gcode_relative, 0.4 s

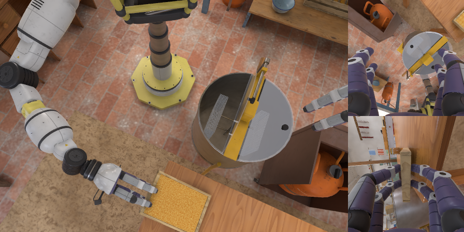R 985 -139 861, 51 81 -29, -16 -24 -96, 23, tips 29 -24 233, 29 24 233, -29 24 233, -29 -24 232. L 812 524 1233, 0 0 -100, 11 -99 0, 202, tips 29 117 235, 29 -117 235, -29 -117 235, -29 117 235. Camera 958 -29 1825, -31 4 -95, 14 99 0

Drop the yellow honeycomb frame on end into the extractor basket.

T1 G91 G1 X14.1 Y19.1 Z46.9 A-9.9 B6.0 C0.0 S8.0
T2 G91 G1 X0.4 Y-0.5 Z0.0
